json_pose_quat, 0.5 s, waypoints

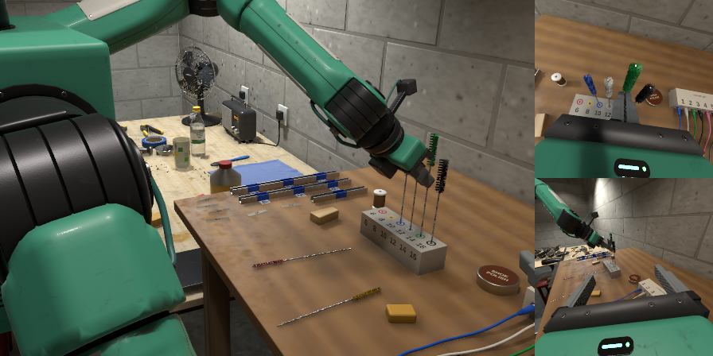R 555 -421 215, 56 83 -7, 83 -55 13, 110. L 688 -93 163, 74 -10 -66, -12 -99 1, 2. Camera 18 -623 488, 51 78 -38, 84 -54 1
{"right": {"position": [0.555, -0.421, 0.215], "rotation": [0.278, -0.622, -0.385, -0.623], "gripper": 0.110}, "left": {"position": [0.688, -0.093, 0.163], "rotation": [0.030, 0.910, -0.053, 0.409], "gripper": 0.002}}

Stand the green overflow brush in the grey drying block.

{"right": {"position": [0.555, -0.421, 0.214]}, "left": {"position": [0.688, -0.094, 0.134], "rotation": [0.029, 0.909, -0.058, 0.412], "gripper": 0.000}}
